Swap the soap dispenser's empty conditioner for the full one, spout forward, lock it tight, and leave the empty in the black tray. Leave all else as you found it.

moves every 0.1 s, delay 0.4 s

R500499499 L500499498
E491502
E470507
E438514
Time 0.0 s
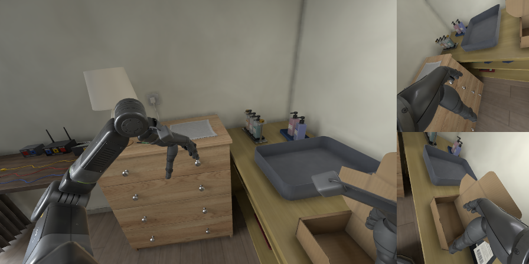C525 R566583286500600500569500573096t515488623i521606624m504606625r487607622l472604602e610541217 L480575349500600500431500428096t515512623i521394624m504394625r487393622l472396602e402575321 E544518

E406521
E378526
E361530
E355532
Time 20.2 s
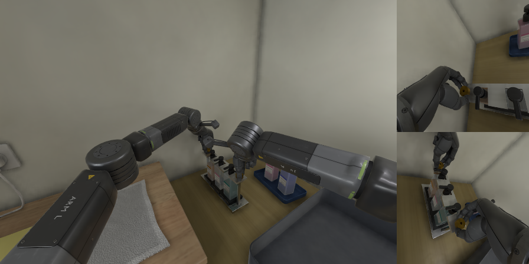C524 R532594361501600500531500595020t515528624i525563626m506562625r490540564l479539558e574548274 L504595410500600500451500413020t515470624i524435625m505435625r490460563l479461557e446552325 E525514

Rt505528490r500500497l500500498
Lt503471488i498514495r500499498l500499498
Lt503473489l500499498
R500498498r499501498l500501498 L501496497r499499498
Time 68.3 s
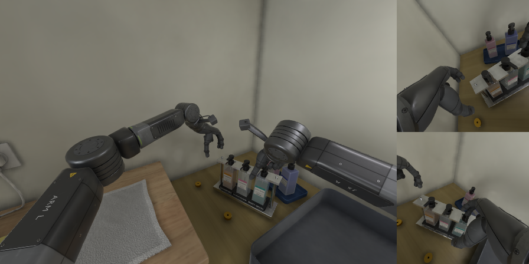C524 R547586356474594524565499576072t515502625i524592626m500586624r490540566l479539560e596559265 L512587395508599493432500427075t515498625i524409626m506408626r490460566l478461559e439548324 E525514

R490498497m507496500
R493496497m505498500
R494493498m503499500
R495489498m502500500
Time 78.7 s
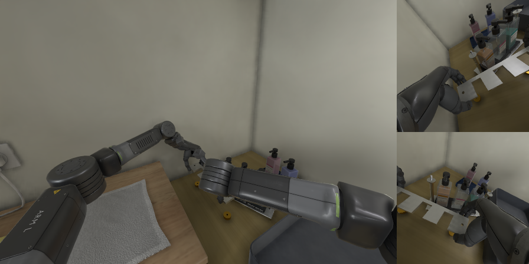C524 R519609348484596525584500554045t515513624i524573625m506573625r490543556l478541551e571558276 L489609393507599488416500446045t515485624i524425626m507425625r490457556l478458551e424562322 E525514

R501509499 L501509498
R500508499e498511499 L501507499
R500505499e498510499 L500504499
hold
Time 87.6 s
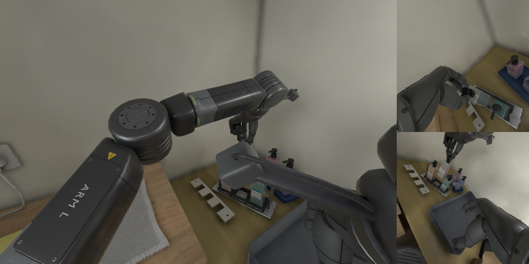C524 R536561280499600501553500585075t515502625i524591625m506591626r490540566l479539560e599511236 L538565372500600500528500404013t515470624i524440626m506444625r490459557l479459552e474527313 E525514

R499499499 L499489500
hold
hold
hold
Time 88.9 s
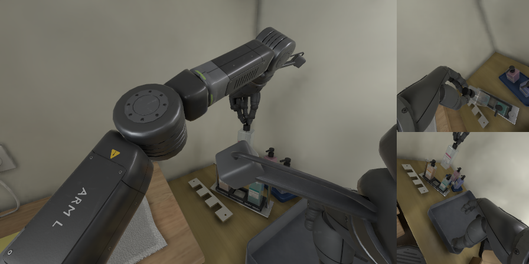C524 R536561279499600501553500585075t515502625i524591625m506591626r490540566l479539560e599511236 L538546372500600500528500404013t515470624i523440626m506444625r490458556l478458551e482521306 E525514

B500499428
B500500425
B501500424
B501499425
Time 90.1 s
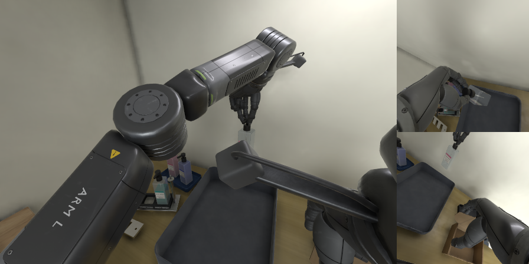C524 R536561279499600501553500585075t515502625i524591625m506591626r490540566l479539560e599511236 L538546372499600500528500404013t515471624i524441625m506444626r490457556l478458551e482521306 E525514

hold
L502501495500506500500 B500500500
L507503490500512500500
L511506485500519500500
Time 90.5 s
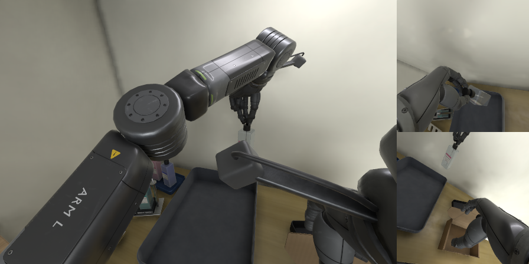C524 R536561279499600501553500585075t515502625i524591625m506591626r490540566l479539560e599511236 L538546372499600500528500404013t515471624i524441625m506444626r490457556l478458551e482521306 E525514

L514507481500523499500t501487496m500504498
L515508480500526499500
L515509480500527499500t501485496i498508497m500505498
L516509480500526500500t501487496m500505498e485504507
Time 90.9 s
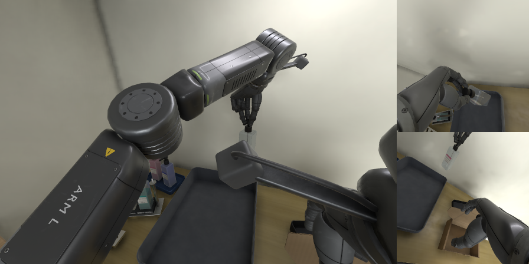C524 R536561279499600501553500585075t515502625i524591625m506591626r490540566l479539560e599511236 L540547370499600500517500401013t515471624i524441625m506444626r490457556l478458551e477521308 E525514

L516509480499526500500i498508497m500504498e489505506
L516509480499526500500t501488497e491507506
L516510480500526499500t501486496m500505498
L516510480500527499500t501488496m500504498
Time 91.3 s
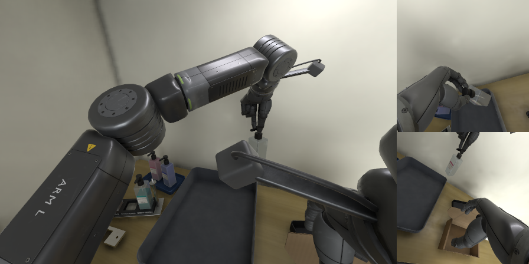C524 R536561279499600501553500585075t515502625i524591625m506591626r490540566l479539560e599511236 L547551362500600500479500402013t515470624i524440625m506444626r490457556l478458551e468522312 E525514

L515510480500526500500t501488497
L516511480500526500500
L516512480499527499500
L516513480499527499500
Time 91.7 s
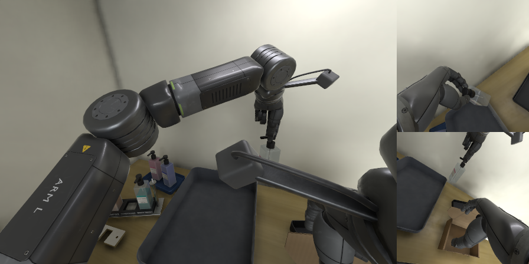C524 R536561279499600501553500585075t515502625i524591625m506591626r490540566l479539560e599511236 L553555354500600500448500415013t515470624i523440625m506444626r490457556l478458551e466524314 E525514

L516513480500526500500e508515504
L517514479500526500500e513516503
L516514479500526500500e513516502
L516515479500527500500
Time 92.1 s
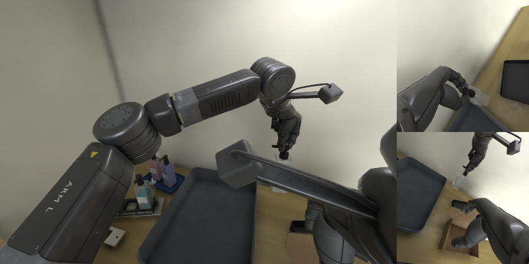C524 R536561279499600501553500585075t515502625i524591625m506591626r490540566l479539560e599511236 L561561345500600500417500445013t515471624i523440625m506444625r490457556l478458551e466532318 E525514

L516515480500526500500
L516515480500526500500
L516515480500526499500
L515514481500525499500
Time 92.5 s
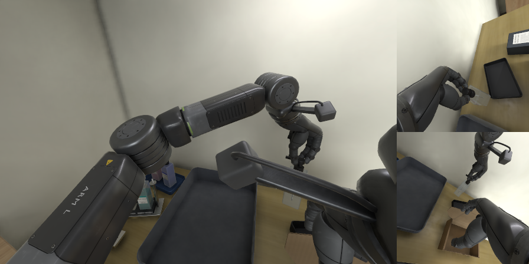C524 R536561280499600501553500585075t515502625i524591625m506591626r490540566l479539560e599511236 L568567337500600500402500480013t515471624i523440625m506444625r490457556l478458551e472539319 E525514

L514513482500523500500
L510509486500517500500
L506506490500512500500
L502502495500506500500
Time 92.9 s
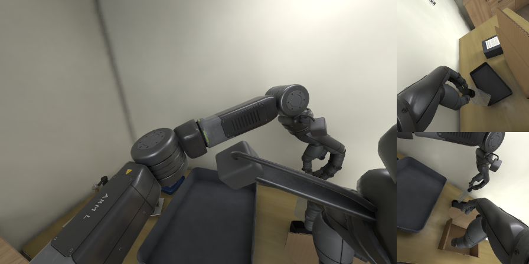C524 R536561280499600501553500585075t515502625i524591625m506591626r490540566l479539560e599511236 L575573330500600500401500513013t515471624i523440625m506444625r490457556l478458551e479545318 E525514

hold
hold
hold
hold
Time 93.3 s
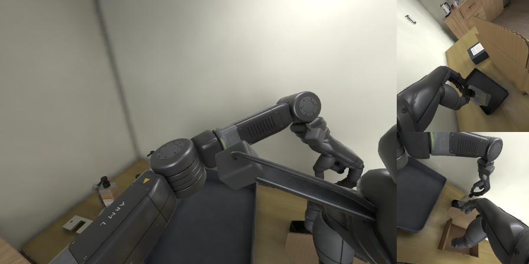C524 R536561279499600501553500585075t515502625i524591625m506591626r490540566l479539560e598511236 L580578324500600500408500539013t515471624i523440625m506444625r490457556l478458551e487549315 E525514

hold
hold
L497507501
L496516503
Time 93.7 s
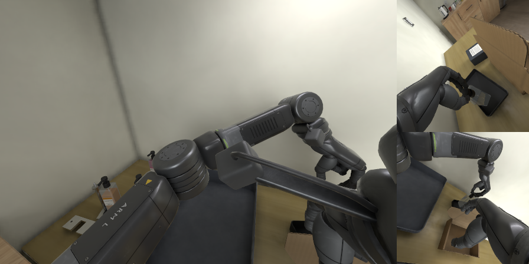C524 R536561279499600501553500585075t515502625i524591625m506591626r490540566l479539560e599511236 L580578324500600500408500540013t515471624i523440625m506444625r490457556l478458551e488550314 E525514

L496525503e495512506
L498527501e495512505
L499522500
L499515499
L499510499
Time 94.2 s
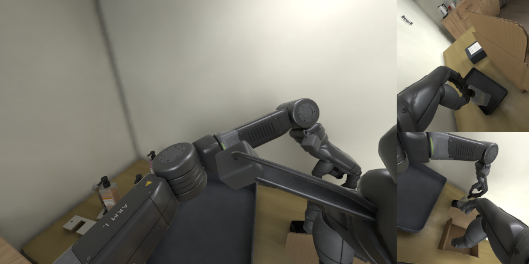C524 R536561280499600501553500585075t515502625i524591625m506591626r490540566l479539560e599511236 L579583325500600500408500540013t515471624i523440625m506444625r490457556l478458551e487552316 E525514

L499508499
L499504500
hold
hold
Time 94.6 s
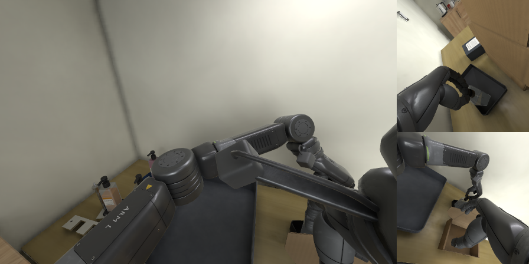C524 R536561279499600501553500585075t515502625i524591625m506591626r490540566l479539560e599511236 L579592325500600500408500540013t515471624i523440625m506444625r490457556l478458551e485556317 E525514

Lt501493499i499504499m500502500
L498498499t500499500i500501500m500501500
Lt500501500i500499500m500499500
L499496500t500502500i500498500m500498500
L499491500t500502500i500498500m500497500
L499485499t500502500i500497500m500497500
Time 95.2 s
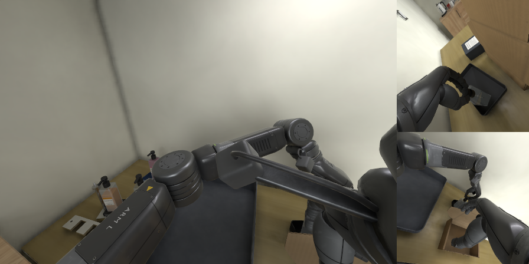C524 R536561279499600501553500585075t515502625i524591625m506591626r490540566l479539560e599511236 L579594325500600500408500540014t515471625i523440625m506444626r490457556l478458551e485558317 E525514

L499478498t500507500i500492500m500488500r500501502l500502503
L499474498t500512500i500487500m500483500r500502506l500501503
L499477499t500509500r500501505l501502506
L499484499t500504500r500501503l500501503
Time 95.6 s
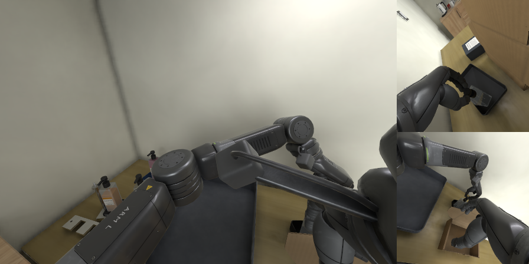C524 R536561279499600501553500585075t515502625i524591625m506591626r490540566l479539560e599511236 L579591325500600500408500540019t515473625i523438626m506442626r490457556l478458551e485557317 E525514

L499492499r500500502
Lr500500502l500500502
Lr500500502
Lr500500502
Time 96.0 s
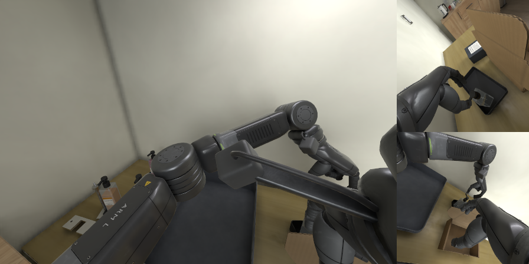C524 R536561279499600501553500585075t515502625i524591625m506591626r490540566l479539560e599511236 L579582325500600500408500540044t515483625i523425626m506425626r490459561l478460556e487552316 E525514

Lr500500502l500500502
hold
Lr500500502
Lr500501501l501501501
L498498500t500502500i500498500m500498500
L491496505500495500500t500507500i500493500m500493500
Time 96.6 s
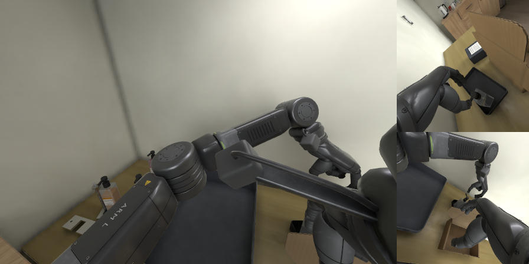C524 R536561279499600501553500585075t515502625i524591625m506591626r490540566l479539560e599511236 L579581325500600500408500540044t515483625i523424626m506424626r490459565l478460559e487551315 E525514

L482493511500488500500e475494511
L470490519500480500500e461490516
L462487525500475500500e452488515
L458487528500473500500e450488512
L456488527500472500500
L454491527500471500500
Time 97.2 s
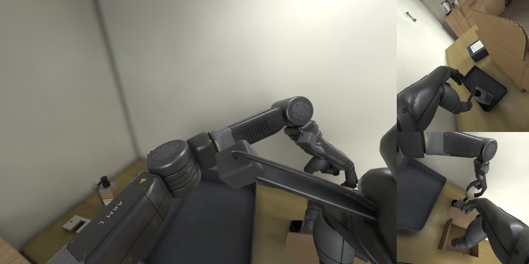C524 R536561279499600501553500585075t515502625i524591625m506591626r490540566l479539560e598511236 L574580328500600500404500529055t515488625i523418626m506418626r490460566l479461560e477549320 E525514

L452492527500472500500
L450494526500472500500e454489499
L448496526500472500500e455490496
L447497526500472501500e458492494
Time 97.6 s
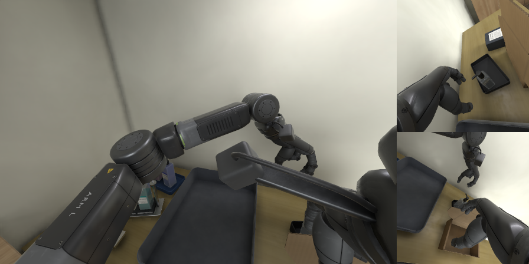C524 R536561280499600501553500585075t515502625i524591625m506591626r490540566l479539560e599511236 L559576339500600500400500495057t515489625i523418626m506417626r490460566l479461560e462545323 E525514

L447497526500472501500
L446499526500472501500
L447498526500472500500
L447498525500472500500e471499491
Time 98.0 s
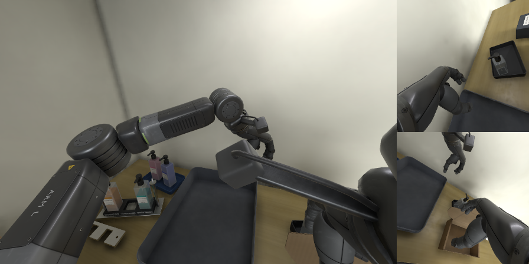C524 R536561279499600501553500585075t515502625i524591625m506591626r490540566l479539560e599511236 L538574350501600500411500455057t515490625i523418626m506417626r490460566l479461560e441541323 E525514

L447498525500472501500e474497490
L447498526500472501500e477500491
L448499528500473501500e482502493
L448501529500473501500e485502494
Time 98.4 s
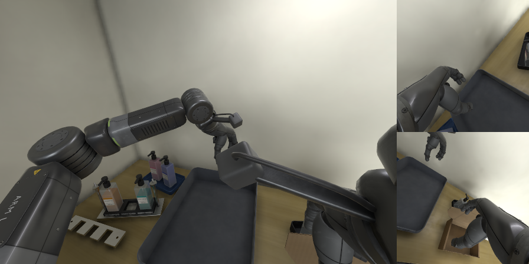C524 R536561280499600501553500585075t515502625i524591625m506591626r490540566l479539560e599511236 L515573362501600500436500423057t515490625i523418626m506417626r490460566l479461560e426541320 E525514

L448502530501474501500e488502495
L450504531501475500500e491504497
L451507533500476500500e495505499
L451507534500477500500e498503500
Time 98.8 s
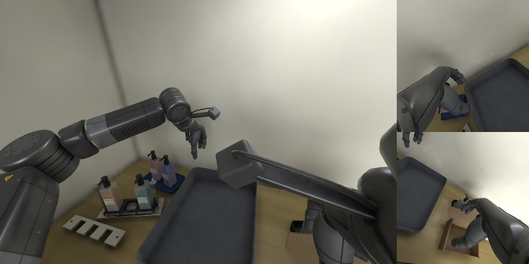C524 R536561280499600501553500585075t515502625i524591625m506591626r490540566l479539560e599511236 L490573375500600499477499403057t515490625i523418626m506417626r490460566l479461560e414540315 E525514

L451509534500478501500
L452508534501478501500
L453508534501479501500
L456508532501480501500
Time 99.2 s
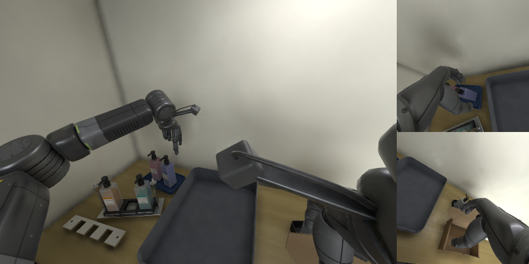C524 R536561280499600501553500585075t515502625i524591625m506591626r490540566l479539560e599511236 L471576387501600500509500400057t515490625i523418626m506417626r490460566l479461560e411542314 E525514

L462507528500482500500
L472504520500486500500e517499507
L482502513501491501500e513498504
L492499506e507499502
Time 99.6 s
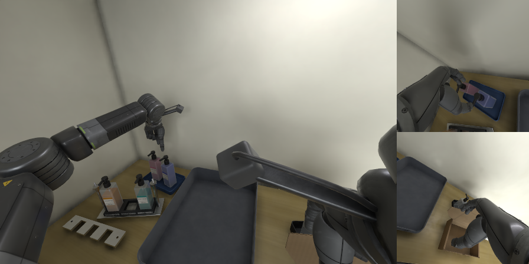C524 R536561280499600501553500585075t515502625i524591625m506591626r490540566l479539560e600511236 L448580403500600499543499410057t515490625i523418626m506417626r490460566l479461560e415545317 E525514

L498499501e503502502
hold
L501498499500500500500
L501498498
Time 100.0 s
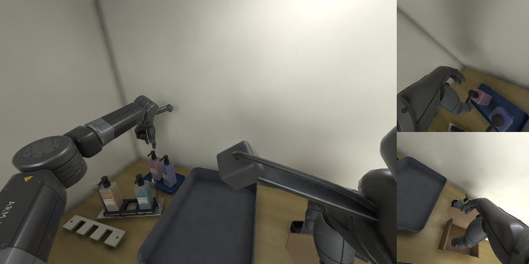C524 R536561279499600501553500585075t515502625i524591625m506591626r490540566l479539560e600511236 L437583411500600499558499419057t515490625i523418626m506417626r490460566l479461560e419544318 E525514

hold
hold
hold
hold
